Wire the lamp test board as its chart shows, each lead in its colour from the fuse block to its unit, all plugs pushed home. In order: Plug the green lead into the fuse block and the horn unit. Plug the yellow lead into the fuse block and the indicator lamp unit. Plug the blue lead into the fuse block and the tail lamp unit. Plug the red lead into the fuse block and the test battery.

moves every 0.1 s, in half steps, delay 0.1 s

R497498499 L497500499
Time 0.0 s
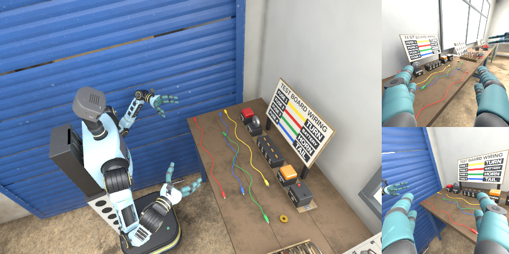C546 R464700380550510586584521449112t519434631i519566631m481566631r481434631e397759343 L436712506583507444444503417112t519566631i519434631m481434631r481566631e339761517

R497496499 L497496499
R497486499e500488500 L497486499e500488500
R498472501e500474500 L498472501e500474500
R498458501e500458500 L498458501e500458500
R497444499e502448496 L498444501e502448503
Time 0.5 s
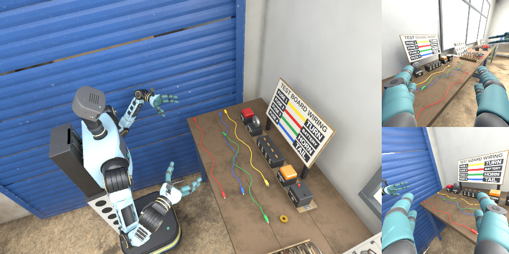C546 R464698380550510586584521449112t519434631i519566631m481566631r481434631e397756343 L436709506583507444444503417112t519566631i519434631m481434631r481566631e340758517

R497434499e508440493 L497434499e505442509
R497434499e506440494 L497434499e504442507
R497438499e503442498 L497438499e502442503
R497442499e500444500 L497442499e500444500
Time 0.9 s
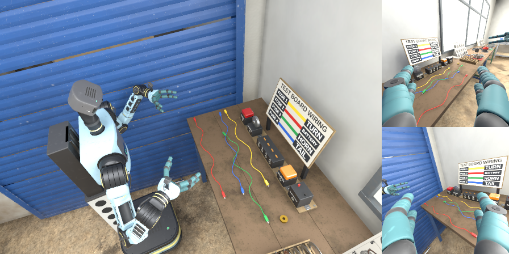C546 R464688380550510586584521449112t519434631i519566631m481566631r481434631e398746342 L436699506583507444444503417112t519566631i519434631m481434631r481566631e340749518

R497442499e500444500 L497442499e500444500
R498444501e498444501 L497444499e499444498
R498444501e498444501 L498444501e499444498
R498444501e498444501 L498444501e499444498
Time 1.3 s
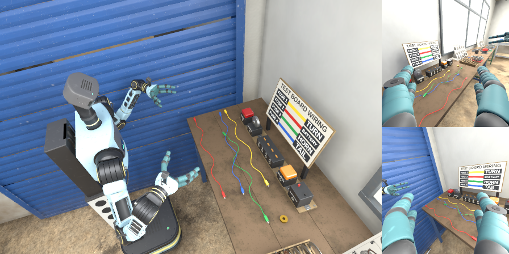C546 R464679380550510586584521449112t519434631i519566631m481566631r481434631e398737342 L436690506583507444444503417112t519566631i519434631m481434631r481566631e340740518

R497444499e499444503 L498444501e499444498
R497442499e500444500 L497442499e500444500
R497442499e500444500 L497442499e500444500
R497442499e500444500 L497442499e500444500
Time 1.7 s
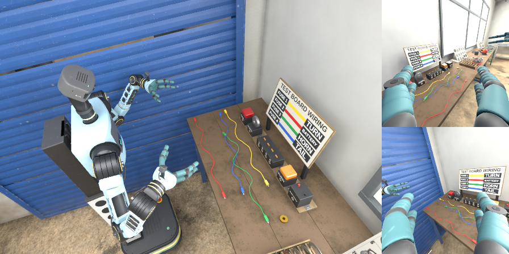C546 R464670380550510586584521449112t519434631i519566631m481566631r481434631e398728342 L436682506583507444444503417112t519566631i519434631m481434631r481566631e340731518

R497444499e498444501 L497444499e499444498
R497446499e498446504 L497448499e498444497
R497456499e492450509 L497456499e494448490
R497468499e492464509 L497468499e495462491
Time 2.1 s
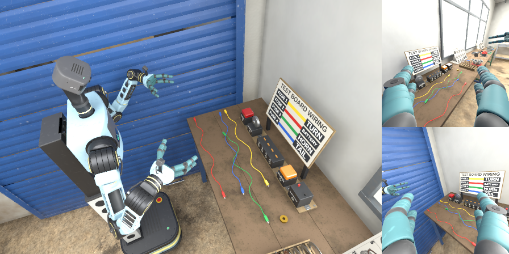C546 R464661380550510586584521449112t519434631i519566631m481566631r481434631e398720342 L436673506583507444444503417112t519566631i519434631m481434631r481566631e340722517

hold
R498492501
hold
hold
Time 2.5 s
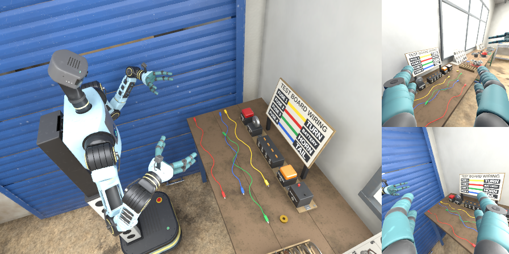C546 R464659380550510586584521449112t519434631i519566631m481566631r481434631e397717343 L436670506583507444444503417112t519566631i519434631m481434631r481566631e339719517

L498498501
hold
hold
B502499500
B508495500
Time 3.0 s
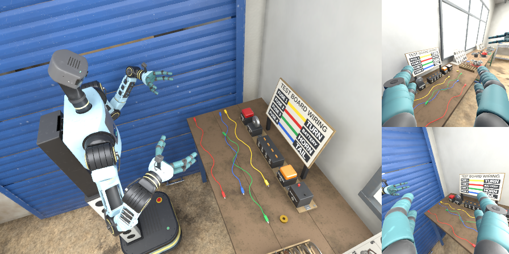C546 R465659380550510586584521449112t519434631i519566631m481566631r481434631e397717343 L436670506583507444444503417112t519566631i519434631m481434631r481566631e340719517

B517490499
B526484498
B534478498
B542473498
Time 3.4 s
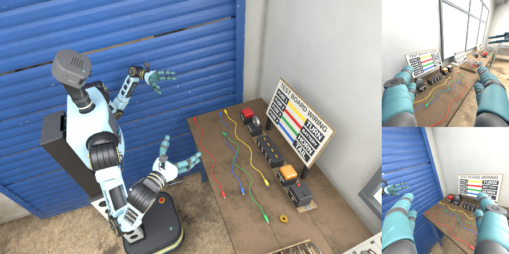C546 R473658378550510586584521449112t519434631i519566631m481566631r481434631e409717341 L445670505583507444444503417112t519566631i519434631m481434631r481566631e352719515

B548470497
B553467497
B555466497
B557465497
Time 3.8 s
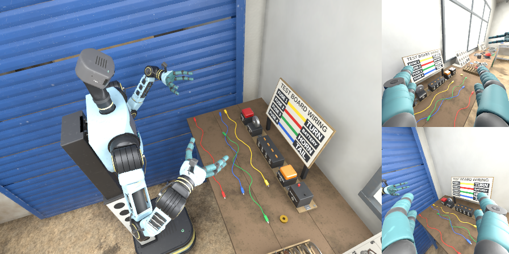C546 R498659373551510586583521448112t519434631i519566631m481566631r481434631e434717336 L471670499582507443443503418112t519566631i519434631m481434631r481566631e379719510

B557465497
B555466497
B550468497
B545471497
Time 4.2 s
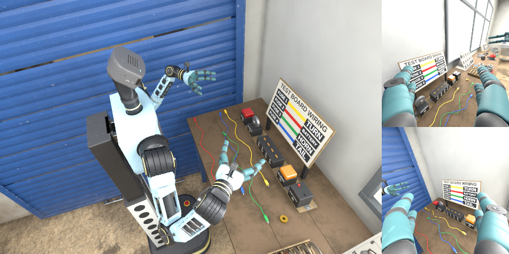C546 R527659366551510585583521448112t519434631i519566631m481566631r481434631e461717330 L501670493582507443442503418112t519566631i519434631m481434631r481566631e407719505

B539476498
B532481498
B523486499
B514491499
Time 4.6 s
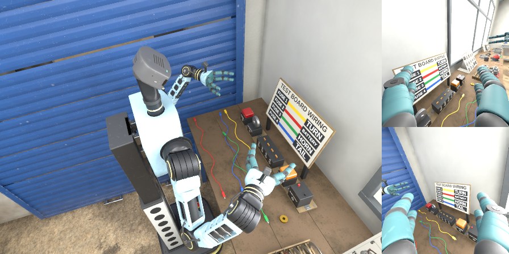C546 R545659362552510585582521447112t519434631i519566631m481566631r481434631e477717327 L520670489581507442442503419112t519566631i519434631m481434631r481566631e424719502

hold
hold
hold
hold
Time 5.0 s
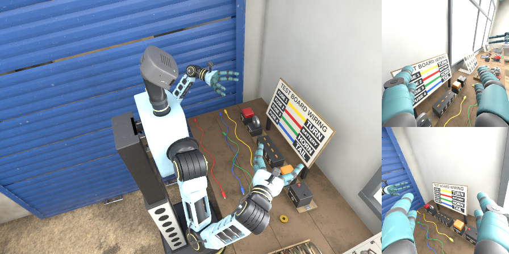C546 R546658361552510585582521447112t519434631i519566631m481566631r481434631e478717326 L522670488581507442442503419112t519566631i519434631m481434631r481566631e426719502

hold
hold
hold
hold
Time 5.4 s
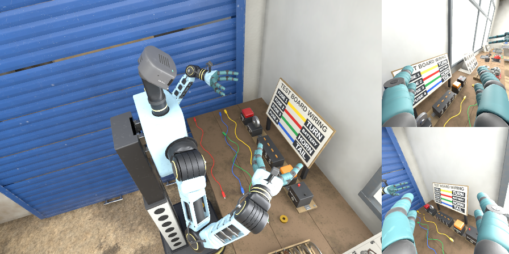C546 R547659361552510585582521447112t519434631i519566631m481566631r481434631e478717326 L522670488581507442442503419112t519566631i519434631m481434631r481566631e426719502

hold
hold
hold
R497500499507496508500t500502500i500498500m500498500r500502500 L497502499489502504500t500498500i500503500m500503500r500497500
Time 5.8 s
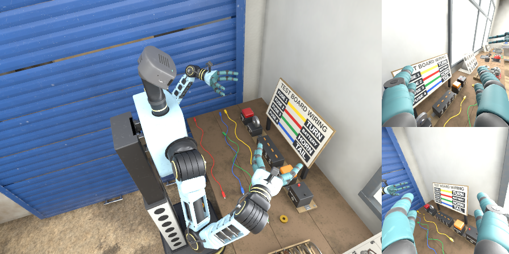C546 R547659361552510585582521447112t519434631i519566631m481566631r481434631e478717326 L522670488581507442442503419112t519566631i519434631m481434631r481566631e426719502

R496498500517492518500t500512500i500488500m500488500r500512500 L494504501476504510500t500488500i500512500m500512500r500488500
R492496502528488532500 L491508501457508518500t500488500i500512500m500512500r500488500
R493496504540484544500t500511500i500489500m500489500r500511500 L489512502441510525500t500489500i500511500m500511500r500489500
R496494505550480559500t500511499i500490499m500490499r500510499 L489514504422512534500t500489500i500511500m500511500r500489500
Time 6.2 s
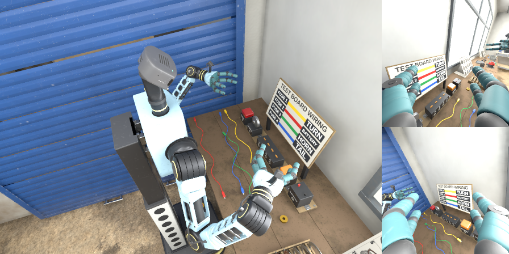C546 R546658362546506588581539455092t519446631i519555632m481555632r481445632e478717326 L521671488579502438440483422093t519554631i519445631m481445631r481555631e425720499

R499494505560476571500t500511500i500489500m500489500r500511500 L488514507409514539500t500489500i500511500m500511500r500489500
R506492506566476582500t500511500i500489500m500489500r500511500 L488514512398516543500t500489500i500511500m500511500r500489500
R513492506569476587500t500512500i500488500m500488500r500512500 L489514513394518545500t500489500i500511500m500511500r500489500
R523496508569478591500t500512500i500489500m500489500r500511500 L493516516393518546500t500489500i500511500m500511500r500489500
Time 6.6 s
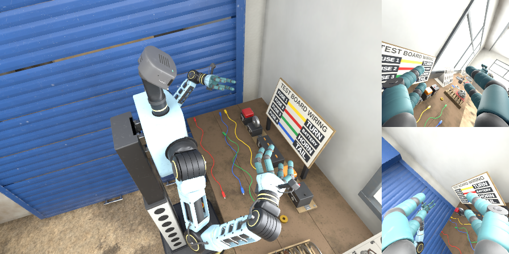C546 R547657363535492593559580485067t519459631i519543631m481543631r481457631e477717326 L520673490575485436444435450068t519541631i519457631m481457631r481543631e423723493

R532500511569482594500t500512500i500489500m500489500r500511500 L498518517392516549500t500489500i500511500m500511500r500489500
R540508514570484596500t500512500i500488500m500488500r500512500 L504520519392516549500t500488500i500511500m500511500r500489500
R547514517570488596500t500512500i500488500m500488500r500512500 L509524520393514551500t500488500i500512500m500512500r500488500
R555524519569492594500t500505500i500488500m500488500r500512500 L514528520393514551500t500494500i500512500m500512500r500488500
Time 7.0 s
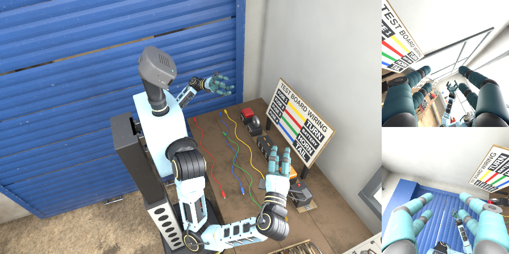C546 R553657365534475591510597523040t519474631i519530632m481530632r481470632e474717326 L520676493576468443463407503042t519527632i519469632m481469632r481531632e419724486

R559532521569496594500t500505500i500494500m500494500r500506500e459500505 L518532519394512552500t500494500i500506500m500506500r500494500
R561542525568500592500i500494500m500494500r500506500 L522536517394512552500i500506500m500506500r500494500
R557548527568502592500t500506499i500493498m500493498r500507498 L522538515393510551500t500493498i500508498m500508498r500492498
R553554527570502589500t500501499i500498499m500498499r500502499 L521542513392510549500t500498499i500502499m500502499r500498499
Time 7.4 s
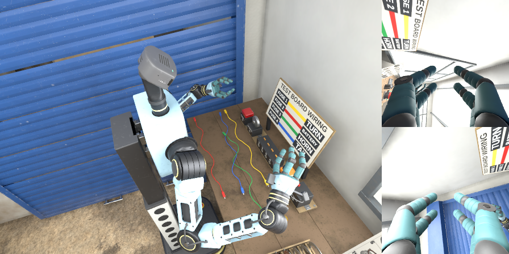C546 R563663369548464580463574556026t519479631i519522631m481522631r481478631e468717327 L524681496583461459490419558027t519521631i519478631m481478631r481522631e415723482

R548558527572502588500t500500499i500499500m500499500r500501500 L519544512391510547500i500501500m500501500r500499500e466492481
R542564529574502587500t500498501 L517546509390512546500t500502501e463490489
R536570530574502587500t500499501 L514548504389514544500e462486499
R528576532575500586500 L511550498386516543500
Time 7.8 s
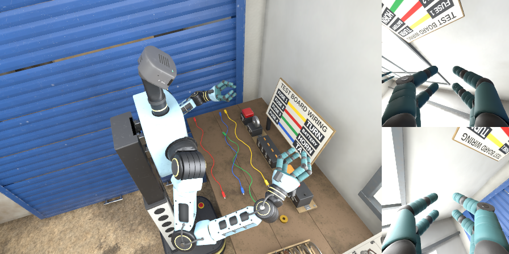C546 R571672373567463565439523576026t519479631i519521631m481521631r481479631e463716327 L527688498590463477510467594026t519521631i519479631m481479631r481521631e409722479

R518584536575500586500 L506554494385518541500
R510592538574500587500 L503558489384520540500
R505598536569502587500 L501560486384520540500
R504598523565510585500 L501562486387516540500
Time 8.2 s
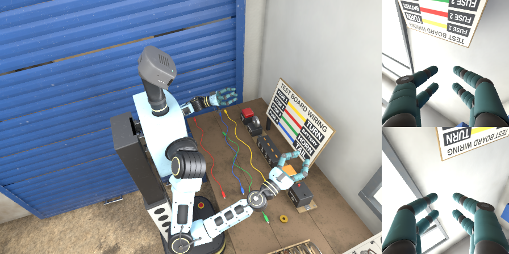C546 R575686378581475552442462572026t519479631i519521631m481521631r481479631e460712322 L529697497595472488521532592026t519521631i519479631m481479631r481521631e403718483

R507598508562518582500 L500564488388510542500
R508596491555528579500 L503566501392498542500
R509596479549534576500 L504568514399486541500
R505598469541538574500 L504570527408474540500
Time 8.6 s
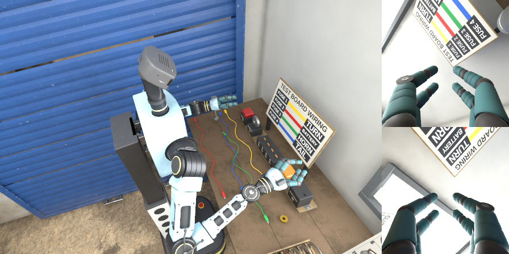C546 R576702378593499537476422558026t519479631i519521631m481521631r481479631e462707314 L529708497599489499510582556026t519521631i519479631m481479631r481521631e399714492

R499598466536540574500 L504570535415466540500
R490598467531540572500 L498572536425460542500
R479598468526540573500 L492576535431456545500
R466596473522538573500 L483578526439456550500
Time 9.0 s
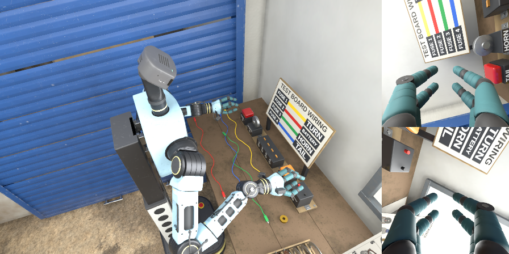C546 R576718372593531519520412543026t519479631i519521631m481521631r481479631e466705312 L530720503597514518483598514026t519521631i519479631m481479631r481521631e400713496

R454592481517534573500 L477578516443458554500
R440588489514528575500e532504500 L468578500448462558500e531514510
R430584495509524576500e532504500 L460578486452468560500
R417580500506518578500 L452580470456474563500
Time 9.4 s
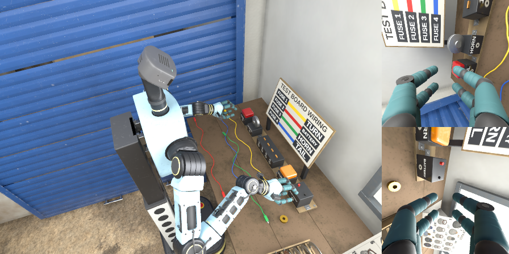C546 R568734369576564508560425528026t519479631i519521631m481521631r481479631e470706313 L525733505583548529457587479026t519521631i519479631m481479631r481521631e404715497

R405578507503514577500 L451580459457480565500
R393580511502508575500 L449582449459486565500
R390584513501504569500 L452584445464492565500
R403588512500500551500 L464586449468496560500
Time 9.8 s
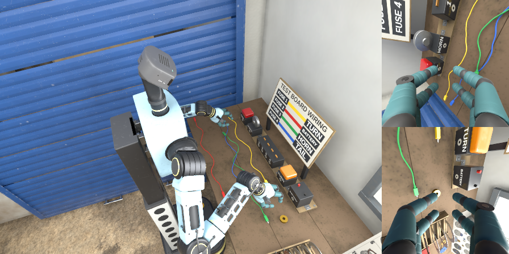C546 R551747370545589505586455523026t519479631i519521631m481521631r481479631e472708314 L517747497558578521434561456026t519521631i519479631m481479631r481521631e411718495

R425588511500498532500 L476586459475498552500
R452578509502496511500 L491576473483500538500
R474564506502496496500 L500562484489500525500
R487540505 L502538492
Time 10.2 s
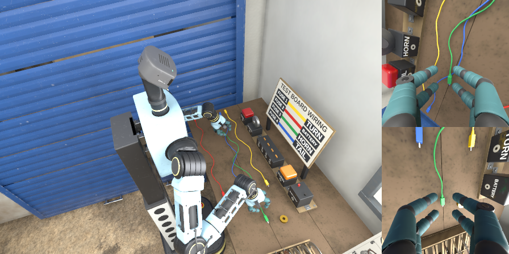C546 R542761372534594506590465524026t519479631i519521631m481521631r481479631e468708315 L515760492538592511423538450026t519521631i519479631m481479631r481521631e418721493

hold
L499506498
hold
hold
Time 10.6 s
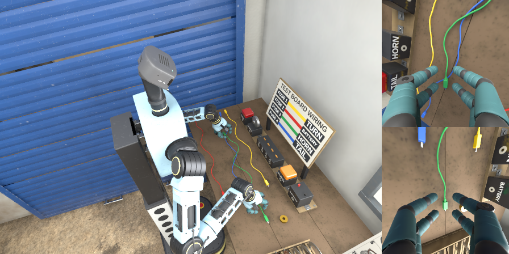C546 R541763372537593507590463525026t519479631i519521631m481521631r481479631e467708315 L515762491536593510422536449026t519521631i519479631m481479631r481521631e420722493

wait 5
R499500498498500501500 L495502512499500505500
R502502499499500503500 L492504523497500511500
R503504498499500505500 L488508535496500516500
R506506499499500510500 L487510542493500520500
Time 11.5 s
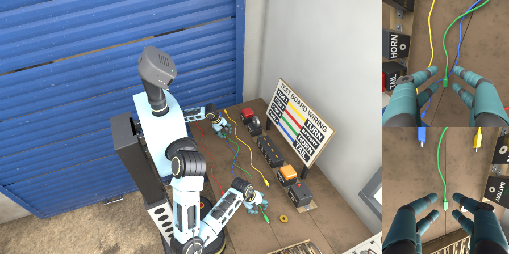C546 R541763372536593506590464525026t519479631i519521631m481521631r481479631e467708315 L514763493533594509420533449026t519521631i519479631m481479631r481521631e421722494

R508506498497500511500 L488512546494500522500
R510508497496498514500 L486512547494502525500
R510510494497498515500 L486514547494502525500
R511510496497498518500 L484516549494502525500
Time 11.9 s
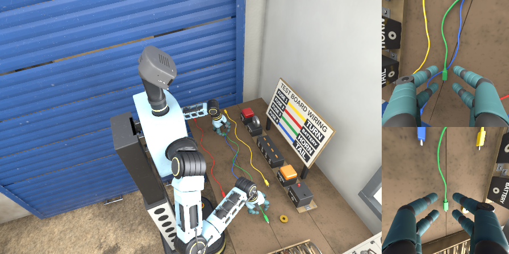C546 R543765371530595505592470526026t519479631i519521631m481521631r481479631e471710316 L512765500521598506417521448026t519521631i519479631m481479631r481521631e425721498

R513512495498500520500 L486516547494500525500
R515512494496500521500 L486518547495500524500
R517514493497500523500 L487524545494500522500
R518516494495498524500 L486532540495500519500
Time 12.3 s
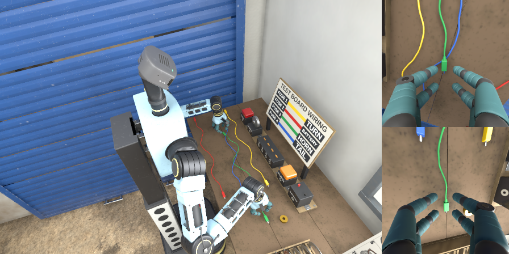C546 R545767370519598503594481527026t519479631i519521631m481521631r481479631e478712318 L510768508508600502415508448026t519521631i519479631m481479631r481521631e430720501

R516518495495498524500 L489540529496500514500
R516518495496498521500 L494546513
R513520495498500520500 L501540495
R510522494498500517500 L510530478
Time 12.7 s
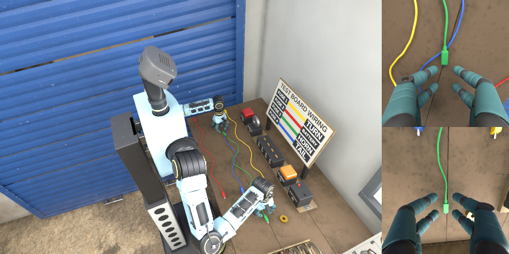C546 R547770370506600501596494528026t519479631i519521631m481521631r481479631e485713322 L508775512500600500414500448026t519521631i519479631m481479631r481521631e432720502

R507526496 L517516465
R501528497499500505500 L523508456
R499526498 L526502453
R497524499 L526502450
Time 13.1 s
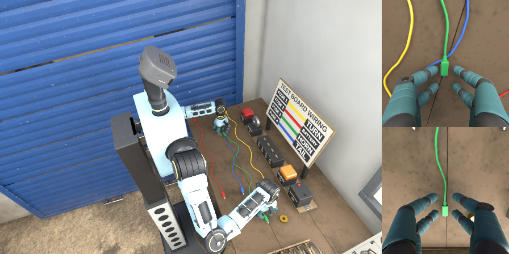C546 R548774369500600500596500528026t519479631i519521631m481521631r481479631e487714324 L511777507500600500414500448026t519521631i519479631m481479631r481521631e435721499

R500518500 L523504456
R500514500 L518504464
L512504477
R498504501
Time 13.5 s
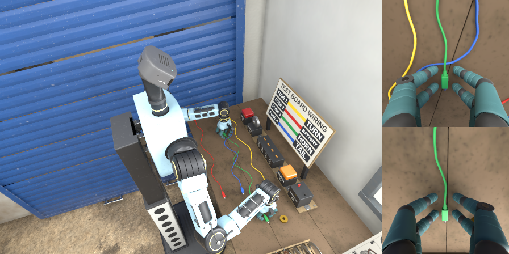C546 R549777369500600500596500528026t519479631i519521631m481521631r481479631e487715325 L515777500500600500414500448026t518521631i519479631m481479631r481521631e439722496

hold
L500504496
hold
hold
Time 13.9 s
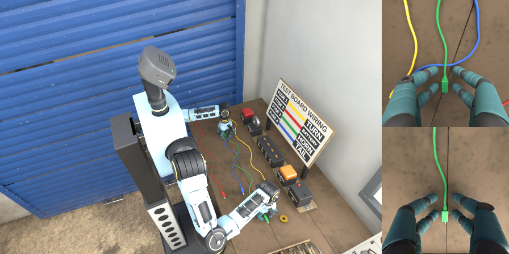C546 R548777369500600500596500528026t519479631i519521631m481521631r481479631e487715325 L515777500500600500414500448026t518521631i519479631m481479631r481521631e439722496

Rr500499500 Lr500501500
Ri500501500
L499504498m500500499
L506502499i500499500
L512502497
L512502497500498500500
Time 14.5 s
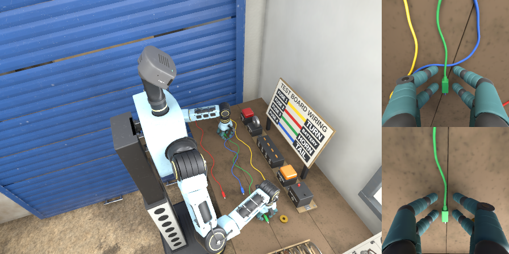C546 R548778369500600500596500528026t518479631i519521631m481521631r481479631e487715325 L516777499500600500414500449026t518521631i519479631m481479630r481522631e440722496

Rm500501500 Lm500500501
Li500499500
Rt500501500
hold
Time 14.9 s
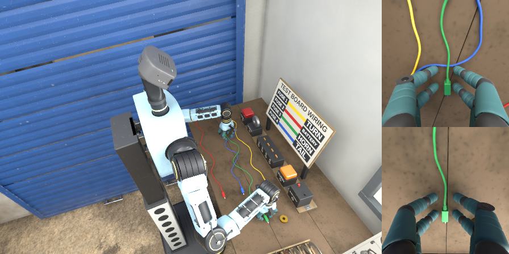C546 R548778369500600500596500528026t518479631i519521631m481521631r481479631e487715325 L517777499500600500415500448027t518521631i519479631m481479631r481522631e441722496

Lr500499500
Rt500500499i500499500
Li500501500m500508500r500492500
Lm500512498r500489498
Lr500488498
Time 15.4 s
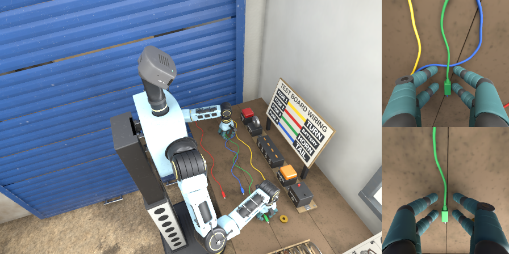C546 R549778369500600500596500528025t518479630i519521631m481521631r481478631e487715325 L518777499500600500415500448027t518522631i519479631m481483631r481516631e441722496

Rt500500501r500501500 Lm500505499r500488497
Lm500504498r500488496
Lr500487495
Lm500507498r500490496
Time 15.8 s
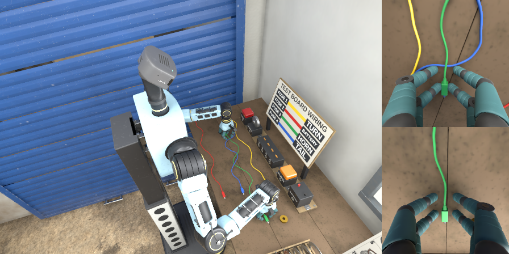C546 R548778369500600500596500528025t518479631i519521631m481521631r481479631e487715325 L518777499500600500415500448026t518521631i519479631m481485631r481510630e441722496

Lm500508497
Lr500492497
Ri500500499
hold
